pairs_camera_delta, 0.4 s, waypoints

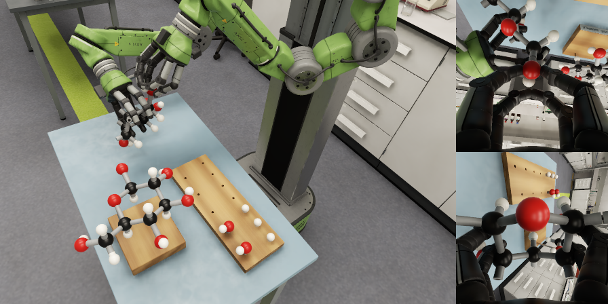R -228 -72 836, 53 85 0, 37 -23 -90, 92, tips 16 -56 146, 18 53 145, -18 54 145, -18 -49 146. L -189 -154 758, -59 75 29, 64 65 -41, 20, tips 19 17 145, 18 -19 146, -18 -5 141, -18 4 141. Base. Camera 716, 8 -68 -73

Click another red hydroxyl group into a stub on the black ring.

R: position x=+1 y=-2 z=-2 rotation rx=-0.1 ry=-0.1 rz=+0.1 grip=-15 thumb thumb_x=+2 thumb_y=+34 thumb_z=-2 index index_x=+0 index_y=-50 index_z=-7 middle middle_x=+0 middle_y=-50 middle_z=-7 ring ring_x=+1 ring_y=+46 ring_z=-8 | L: position x=-5 y=+12 z=+9 rotation rx=+0.1 ry=+0.0 rz=-0.1 grip=-15 thumb thumb_x=+0 thumb_y=-31 thumb_z=-17 index index_x=+0 index_y=+44 index_z=-28 middle middle_x=+0 middle_y=+28 middle_z=-19 ring ring_x=+0 ring_y=-28 ring_z=-19 | base forward=+0 left=+0 turn_left=+0.0
